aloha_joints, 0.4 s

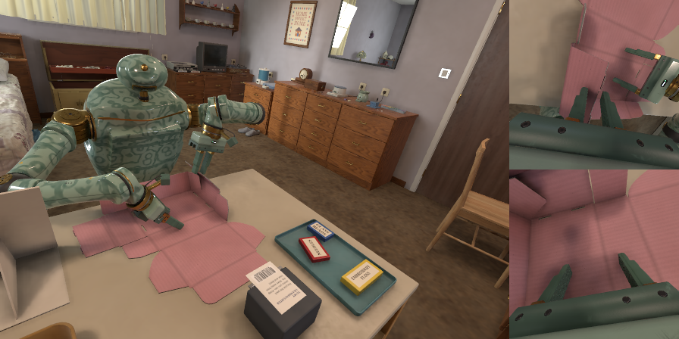R joints 93 40 -63 96 -103 86 -66, 602 -85 18, -1 66 -75, 100 2 0, 81. L joints 129 26 -83 95 -102 104 -136, 558 33 136, 0 -30 -95, 8 -95 30, 23. Torso joints 91. Base. Camera 1230 -381 550, -64 63 -45, 65 75 13
[2.243, 0.447, -1.444, 1.651, -1.780, 1.814, -2.376, 0.21, 1.621, 0.697, -1.101, 1.677, -1.791, 1.501, -1.156, 0.74, 0.091, 0.000, 0.000, 0.000]

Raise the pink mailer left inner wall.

[2.267, 0.455, -1.436, 1.636, -1.764, 1.833, -2.395, 0.21, 1.616, 0.692, -1.113, 1.674, -1.806, 1.497, -1.155, 0.74, 0.091, 0.000, 0.000, 0.000]
